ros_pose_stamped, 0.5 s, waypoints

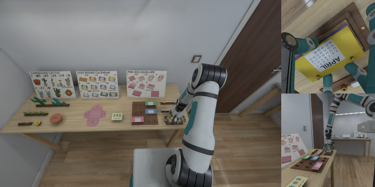R 493 -145 33, 0 0 -100, 100 -1 0, 61, tips 0 -38 147, 91 -30 145, 23 31 146, -23 31 146, -89 -29 145. Base. Camera 21 184 936, 66 -2 -75, -3 -100 0
pose: {position: {x: 0.4931, y: -0.1455, z: 0.0330}, orientation: {x: 0.710, y: 0.704, z: -0.001, w: 0.001}}
gripper: {position: 0.0611}
thumb: {thumb_x: 0.0000, thumb_y: -0.0383, thumb_z: 0.1465}
index: {index_x: 0.0909, index_y: -0.0298, index_z: 0.1448}
middle: {middle_x: 0.0228, middle_y: 0.0312, middle_z: 0.1463}
ring: {ring_x: -0.0233, ring_y: 0.0310, ring_z: 0.1464}
little: {little_x: -0.0887, little_y: -0.0288, little_z: 0.1451}
base: {forward: 0.0000, left: 0.0000, turn_left: 0.000}

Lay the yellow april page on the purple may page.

pose: {position: {x: 0.4930, y: -0.1452, z: 0.0229}, orientation: {x: 0.710, y: 0.704, z: -0.001, w: 0.001}}
gripper: {position: 0.0462}
thumb: {thumb_x: 0.0000, thumb_y: -0.0290, thumb_z: 0.1436}
index: {index_x: 0.0905, index_y: -0.0298, index_z: 0.1450}
middle: {middle_x: 0.0216, middle_y: 0.0247, middle_z: 0.1446}
ring: {ring_x: -0.0218, ring_y: 0.0236, ring_z: 0.1445}
little: {little_x: -0.0888, little_y: -0.0287, little_z: 0.1450}
base: {forward: -0.0002, left: 0.0002, turn_left: 0.000}
